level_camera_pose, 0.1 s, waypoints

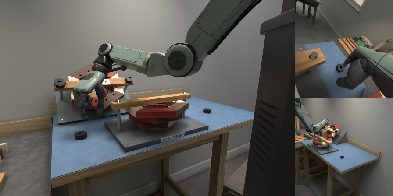R -218 195 613, 0 100 0, -56 0 -83, 31, tips 19 22 149, 20 91 150, 8 52 90, -13 48 80. Base. Camera 281, 0 22 98, 100 1 0
R446549403500600500444500417031t500500500i500500500m500500500r500500500 B500500500

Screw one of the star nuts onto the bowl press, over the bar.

R441551399500600500440500420032t500499500i500501500
